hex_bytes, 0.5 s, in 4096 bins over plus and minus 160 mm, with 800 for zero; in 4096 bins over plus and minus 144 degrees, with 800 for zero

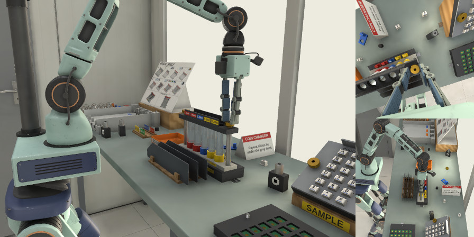R 161 175 848, 0 100 0, 41 0 -91, 35. Base. Camera 383, 0 21 98, 100 0 0

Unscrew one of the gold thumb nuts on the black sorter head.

8027FF8248027FF816BF8800800800
